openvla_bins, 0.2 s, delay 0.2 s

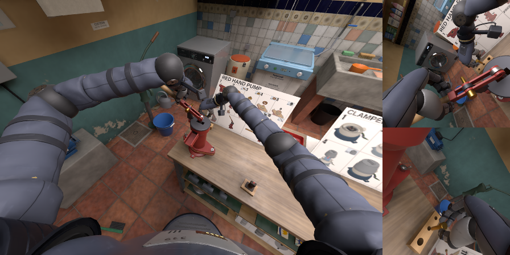R 88 -71 779, 5 50 86, -96 -22 19, 9, tips 15 33 124, 24 57 125, 6 57 125, -10 41 58, -22 41 53. L -47 -118 546, -29 47 83, -50 67 -55, 12, tips 14 -32 125, 24 -59 125, 6 -59 125, -10 -43 56, -22 -41 51. Base. Head 5 50. Camera 644, 0 -64 -77

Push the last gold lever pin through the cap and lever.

134 118 94 157 143 123 0 128 128 128 128 128 128 128 128 128 128 128 128 128 128 128 128 128 128 128 128 128 0 128 128 128 128 128 128 128 128 128 128 128 128 128 128 128 128 128 128 128 128
